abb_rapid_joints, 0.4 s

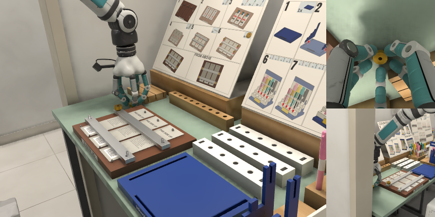R joints -7 32 103 1 46 2, 588 69 26, -1 0 -100, 100 9 -1, 30, tips 0 -23 147, 22 -7 147, 14 19 147, -13 19 146, -22 -7 146. Torso joints 571. Base. Camera 205 -822 392, 45 81 -39, 85 -52 -9
MoveAbsJ [-7.2,32.0,103.0,0.6,45.6,1.8], vmax, fine, tool0;
g_MoveTo 30.0;
Set_thumb [0.0,-22.7,146.8];
Set_index [21.6,-6.6,146.8];
Set_middle [13.9,18.8,146.8];
Set_ring [-13.4,18.6,146.3];
Set_little [-21.7,-6.8,146.5];
Set_torso [571.4];
Set_base [0.0,0.0,0.0];

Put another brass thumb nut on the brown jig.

MoveAbsJ [-7.2,33.0,103.1,0.6,44.4,1.7], vmax, fine, tool0;
Set_thumb [0.0,-22.0,145.9];
Set_index [21.5,-6.7,146.2];
Set_middle [13.9,18.9,146.8];
Set_ring [-13.4,18.7,146.3];
Set_little [-22.1,-6.7,146.9];
